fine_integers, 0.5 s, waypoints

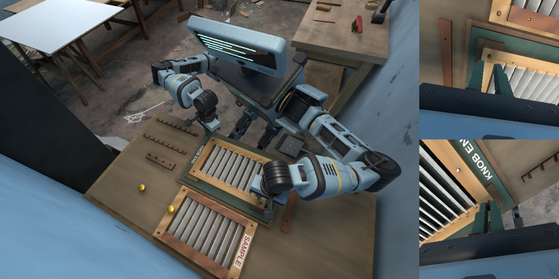R 402 20 970, 1 0 -100, -5 -100 0, 6. L 453 379 980, 0 0 -100, 35 -94 0, 20. Base. Camera 698 423 1675, -33 -45 -83, -75 66 -6
40241,1966,96978,31391,-727,220,636,45287,37891,98024,-30901,-5566,2,2000,0,0,0

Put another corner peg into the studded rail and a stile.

38017,2720,95759,31393,-727,-54,0,45311,37885,98009,-30898,-5564,2,2000,-2,7,1
